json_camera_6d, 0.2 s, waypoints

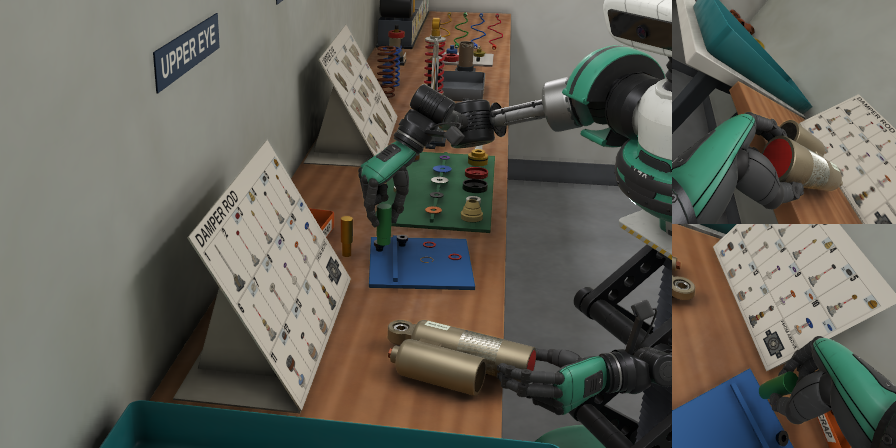R 87 -11 1651, 0 92 40, -89 18 -42, 11, tips 15 28 124, 16 64 125, 7 45 63, -11 42 56, -22 42 51. L 266 212 1370, -89 -14 42, 45 -35 82, 49, tips 15 -11 124, 23 -76 125, 8 -74 125, -10 -43 56, -22 -42 51. Base. Camera 767, 0 -92 -40
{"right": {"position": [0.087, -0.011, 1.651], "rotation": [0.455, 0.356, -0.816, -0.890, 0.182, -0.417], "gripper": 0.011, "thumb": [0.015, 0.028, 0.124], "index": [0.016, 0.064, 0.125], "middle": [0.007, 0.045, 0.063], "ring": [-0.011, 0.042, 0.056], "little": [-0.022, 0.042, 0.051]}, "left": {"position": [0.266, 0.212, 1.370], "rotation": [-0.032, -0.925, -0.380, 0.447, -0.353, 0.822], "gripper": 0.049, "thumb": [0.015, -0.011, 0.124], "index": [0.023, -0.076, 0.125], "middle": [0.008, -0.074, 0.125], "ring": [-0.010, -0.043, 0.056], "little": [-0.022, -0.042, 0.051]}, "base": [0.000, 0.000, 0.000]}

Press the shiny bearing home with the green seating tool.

{"right": {"position": [0.096, 0.012, 1.597], "rotation": [0.471, 0.347, -0.811, -0.882, 0.184, -0.433], "gripper": 0.000, "thumb": [0.017, 0.045, 0.119], "index": [0.018, 0.048, 0.120], "middle": [0.007, 0.045, 0.063], "ring": [-0.011, 0.043, 0.056], "little": [-0.022, 0.042, 0.051]}, "left": {"position": [0.267, 0.214, 1.370], "rotation": [-0.033, -0.924, -0.381, 0.447, -0.355, 0.821], "gripper": 0.033, "thumb": [0.020, -0.056, 0.111], "index": [0.020, -0.051, 0.117], "middle": [0.007, -0.056, 0.119], "ring": [-0.010, -0.043, 0.056], "little": [-0.021, -0.041, 0.052]}, "base": [0.000, 0.000, 0.000]}
